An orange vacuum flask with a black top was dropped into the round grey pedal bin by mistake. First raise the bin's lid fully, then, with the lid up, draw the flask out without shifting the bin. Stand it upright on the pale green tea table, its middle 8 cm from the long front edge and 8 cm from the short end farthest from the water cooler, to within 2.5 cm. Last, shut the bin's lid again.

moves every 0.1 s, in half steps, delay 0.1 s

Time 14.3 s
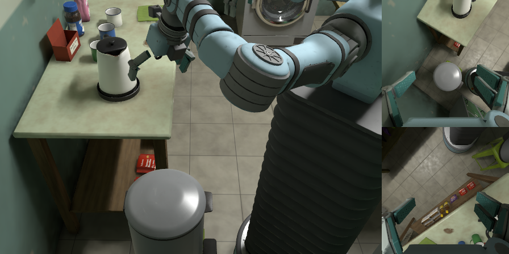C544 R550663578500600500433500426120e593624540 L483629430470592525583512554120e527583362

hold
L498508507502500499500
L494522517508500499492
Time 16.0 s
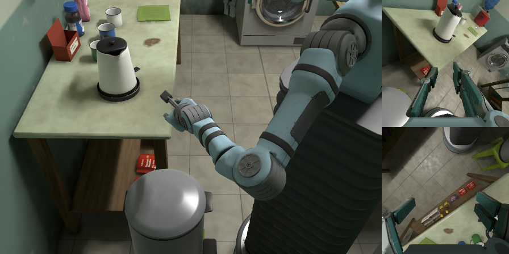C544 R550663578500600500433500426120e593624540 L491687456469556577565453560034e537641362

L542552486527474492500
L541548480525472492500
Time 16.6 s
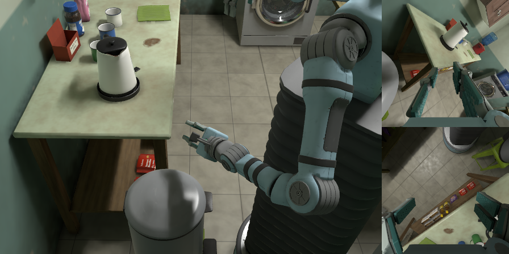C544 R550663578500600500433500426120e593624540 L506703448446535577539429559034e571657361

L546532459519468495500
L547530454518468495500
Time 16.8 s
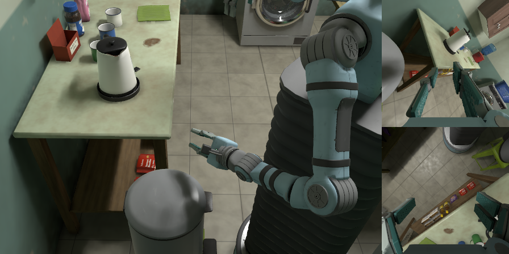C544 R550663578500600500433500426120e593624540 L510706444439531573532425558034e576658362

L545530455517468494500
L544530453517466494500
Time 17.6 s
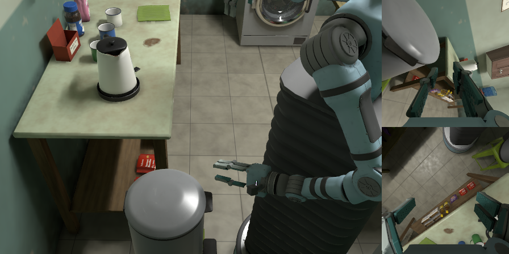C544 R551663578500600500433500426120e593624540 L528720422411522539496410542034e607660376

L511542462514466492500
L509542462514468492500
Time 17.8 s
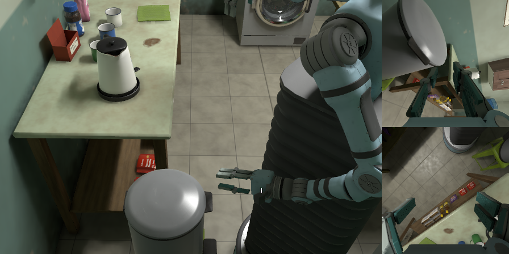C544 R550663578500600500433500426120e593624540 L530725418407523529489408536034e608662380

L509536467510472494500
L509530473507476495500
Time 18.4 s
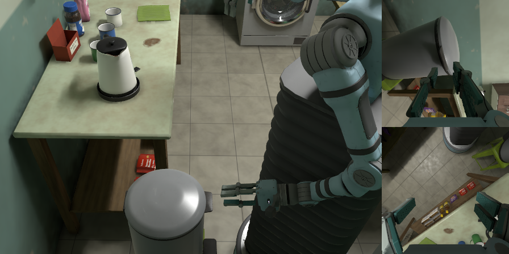C544 R551663578500600500433500426120e593624540 L532732411404525512479406526034e608665385

hold
L496502500500498500500
L482506498500492500500
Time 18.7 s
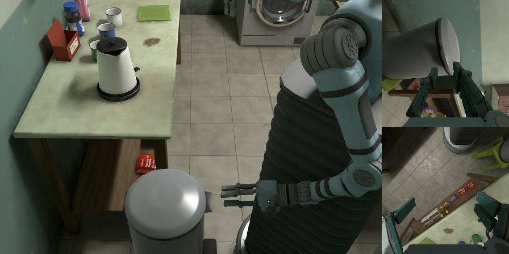C544 R550663578500600500433500426120e593624540 L532732411404525511479406526034e608665385

L468510495500488500500
L457512495500486500500
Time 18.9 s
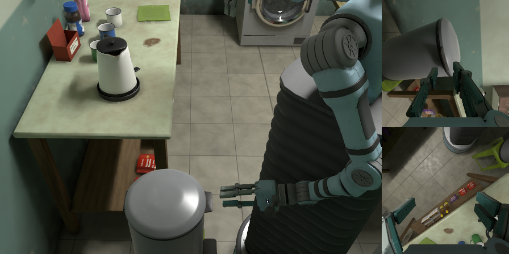C544 R551663578500600500433500426120e593624540 L530733411403525508478406525034e606667387

L455510496501484497500
L464500497501486497500
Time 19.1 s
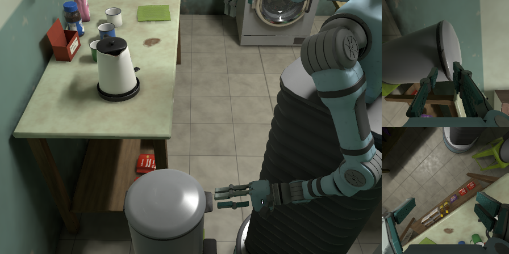C544 R551663578500600500433500426120e593624540 L525735410403524503477406524034e602669389

L476488499500490500500
L487470501
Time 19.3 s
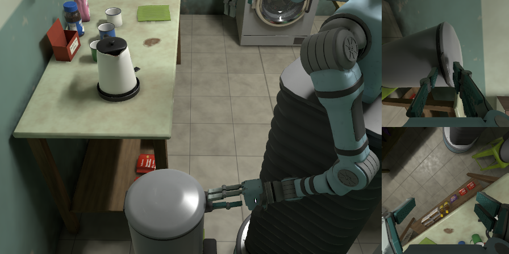C544 R550663578500600500433500426120e593624540 L521735410403525499475406523034e602670389

L494452502500498500500
L494430500
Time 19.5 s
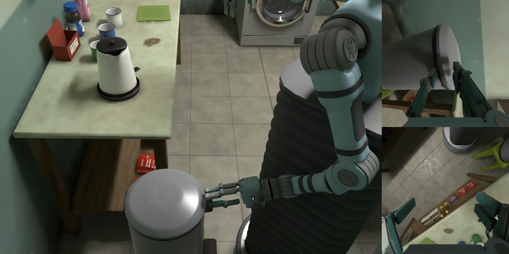C544 R550663578500600500433500426120e593624540 L520732410403525497475406522034e602669388

L487410501
L477400500
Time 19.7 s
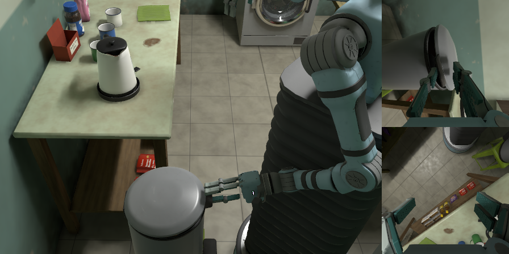C544 R550663578500600500433500426120e593624540 L519725410404526497474406522034e606666385

L466398500
L455400500
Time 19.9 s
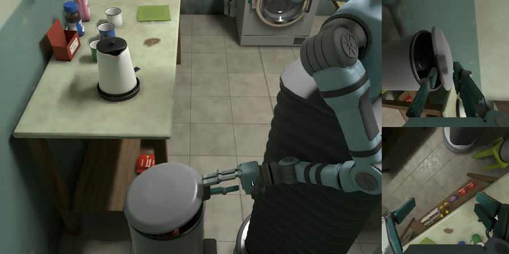C544 R551663578500600500433500426120e593624540 L516711410404527497473406522034e608661377

L446400499
L438408500499500503500
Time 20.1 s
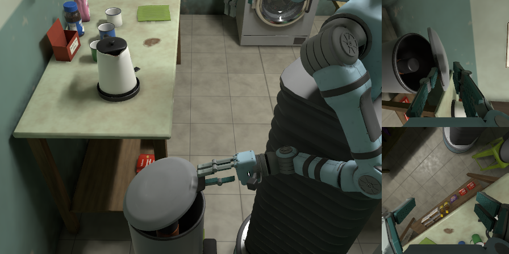C544 R551663578500600500433500426120e593624540 L511700410404527497473406522034e603659372

L430416501496498501500
L420422505491498493500
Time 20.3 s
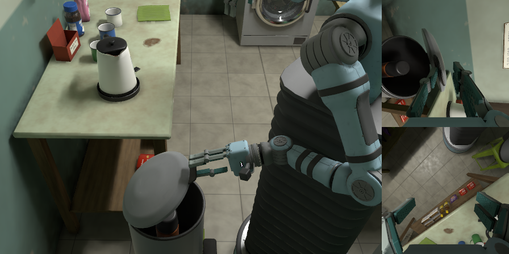C544 R551663578500600500433500426120e593624540 L506693410404527497473406522034e599659369

L415430507483498485500
L411438509481500479500
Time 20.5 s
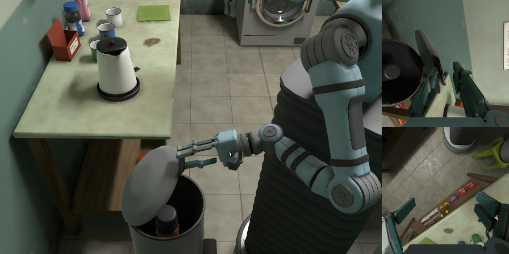C544 R551663578500600500433500426120e593624540 L496683411405532495468409526034e576658362

L405444509481500477500
L400452507479500478500
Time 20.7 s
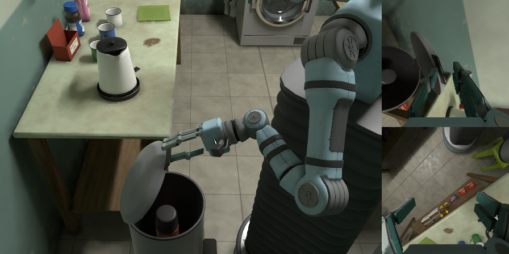C544 R551663578500600500433500426120e593625540 L489678412408538494462413531034e565655360

L398456503481500479500
L405464503484500480500
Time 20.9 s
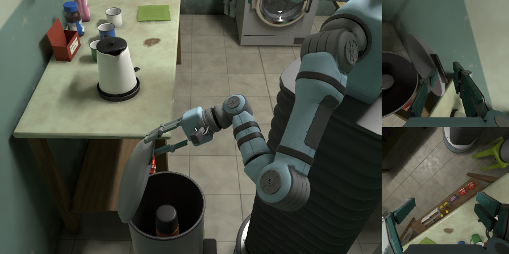C544 R550663578500600500433500426120e593625540 L478673413412546491454420538034e545647360

L415474501487502484500
L429484500491502487500
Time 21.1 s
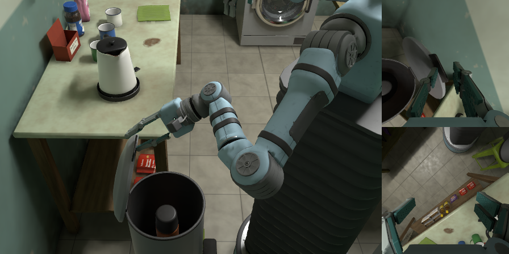C544 R550663578500600500433500426120e593625540 L465669414417554488446428544034e532640365

L442490499494502490500
L457494499
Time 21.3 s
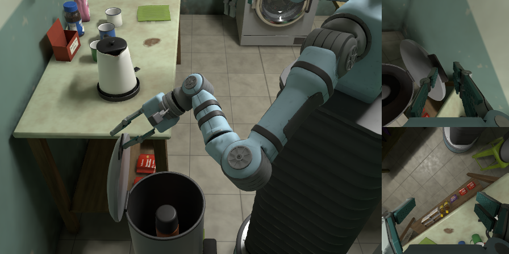C544 R550663578500600500433500426120e593625540 L457668414420559486443433547034e529641369

L468498500498500501500
L477498500
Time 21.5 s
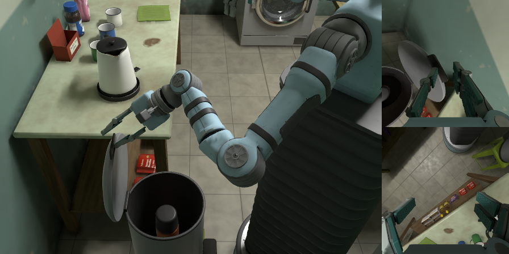C544 R550663578500600500433500425120e593624540 L453668414421560486442434548034e528643371

L482498498
L490498497
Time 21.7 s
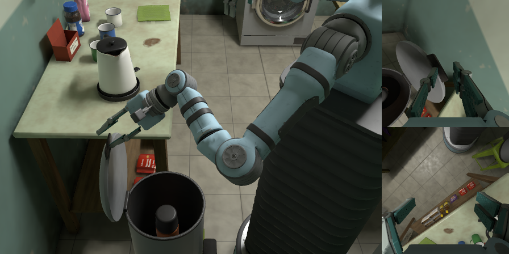C544 R550663578500600500433500426120e593624540 L451668414421560486442434549034e528644372

hold
L499500498
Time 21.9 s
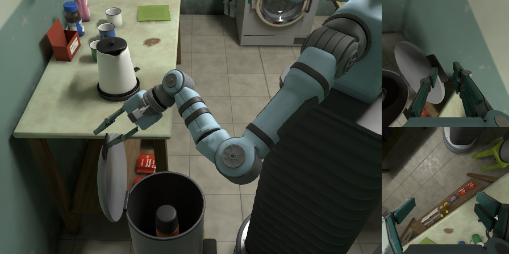C544 R550663578500600500433500426120e593624540 L450668414421559486442434548034e528644372

hold
hold
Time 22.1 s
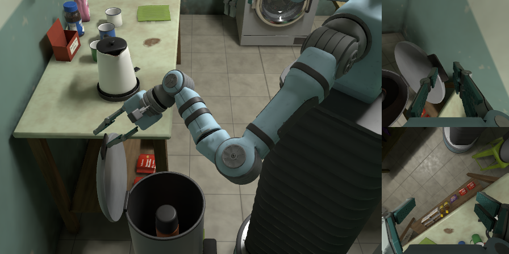C544 R550663578500600500433500426120e593624540 L450668414421559486442434548034e528644372

L517498500497504497500
L539500500492508495515
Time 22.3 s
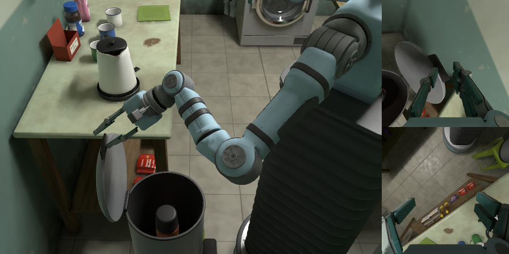C544 R550663578500600500433500426120e593624540 L450668414421559486442434549034e528643371

L562510495486514491500
L581524492482518488538
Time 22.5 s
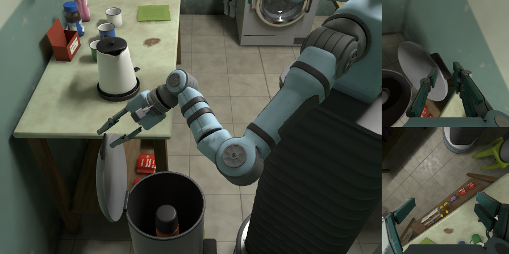C544 R550663578500600500433500426120e593624540 L454668414421560487443436552034e528642369

L586542488481522484500
L580560486480522482532
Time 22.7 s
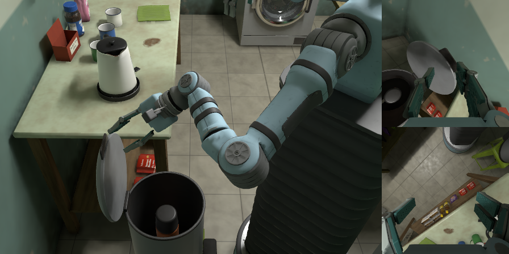C544 R550663578500600500433500426120e593624540 L463670413422562488445442560058e529635364

L573572489478524481500
L561576491478524483523
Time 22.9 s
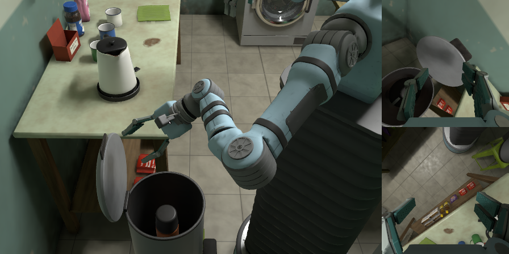C544 R551663578500600500433500426120e593624540 L473678411425566490448452571087e533632359

L550584491480526482500
L540584493481526484511
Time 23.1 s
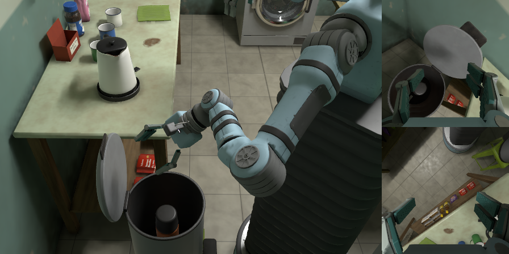C544 R550663578500600500433500426120e593624540 L478685411428569491452459578098e536636359

L530586495483524483500
L520586497485524484500
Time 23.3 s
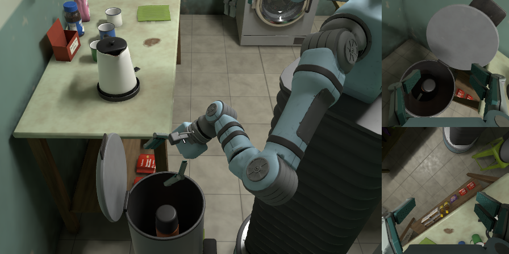C544 R550663578500600500433500426120e593624540 L483697410432573493460470587108e546646359

L510586498486524486500
L502586499486524486500
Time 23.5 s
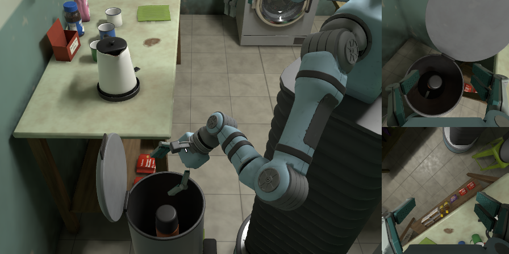C544 R551663578500600500433500426120e593624540 L485707409436576495466478592108e552652362

L496584501486522486500
L494582502489522487500
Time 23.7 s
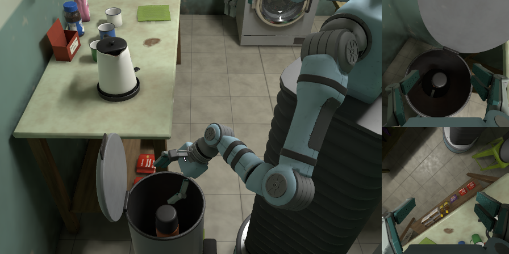C544 R550663578500600500433500426120e593624540 L485716409439579496474485595108e555658366

L496580500489522489500
L496576500489520489500
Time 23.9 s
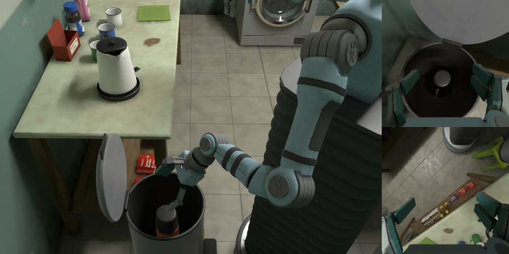C544 R550663578500600500433500426120e593624540 L484726409443582497481491598108e557662370

L496566500492518490500
L496552500493514492500
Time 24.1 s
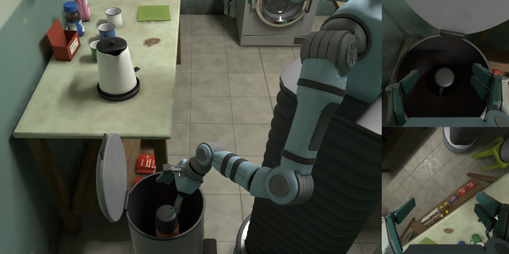C544 R550663578500600500433500426120e593624540 L484733409445583497487495599108e558664373

L496534500494510496500
L498520501497506497500
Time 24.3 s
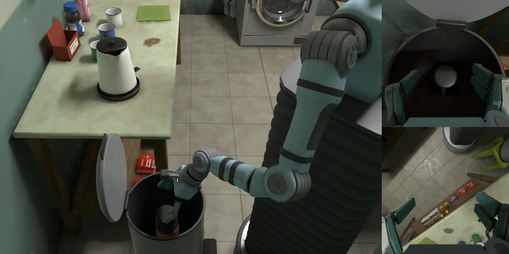C544 R550663578500600500433500426120e593624540 L483739409448585497493499600108e557667377

L499508498
hold
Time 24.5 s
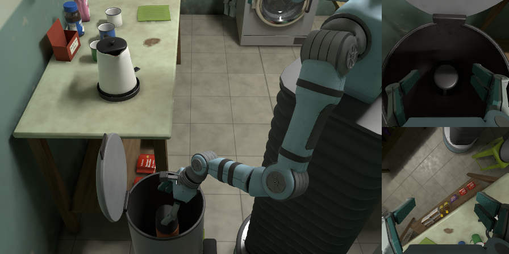C544 R550663578500600500433500426120e593624540 L483741409448586497495500600108e557668378

hold
hold
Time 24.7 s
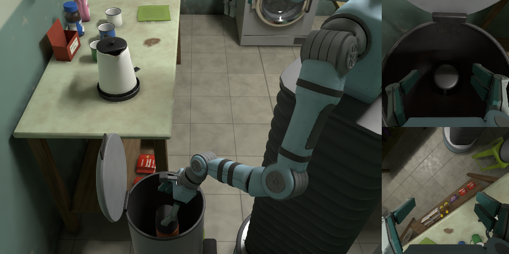C544 R550663578500600500433500426120e593624540 L483742409449586498496500600108e557668378

L500516500
L501536502500500500496
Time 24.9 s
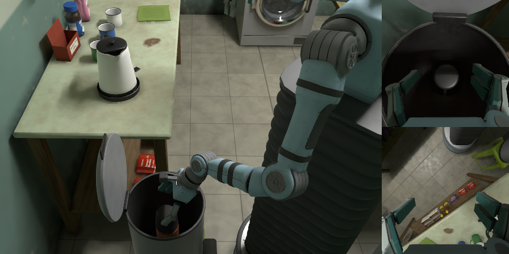C544 R550663578500600500433500426120e593624540 L483743409449586498495500600108e557668379

L501546502
L502552499500500500492
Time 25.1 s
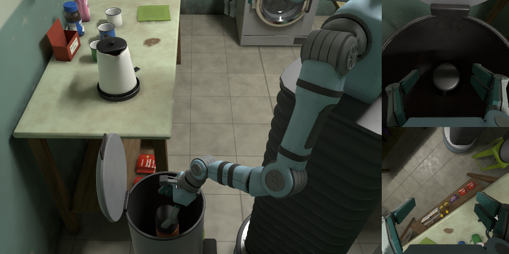C544 R550663578500600500433500426120e593624540 L483749409449586498495500600104e557670383

L500550500
L503546501
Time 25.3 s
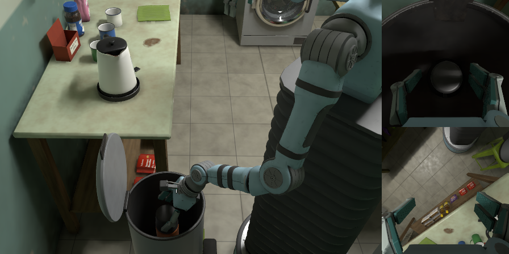C544 R550663578500600500433500426120e593624540 L483754409449586498495500600100e557672387

L503534501
L502520499500500500460
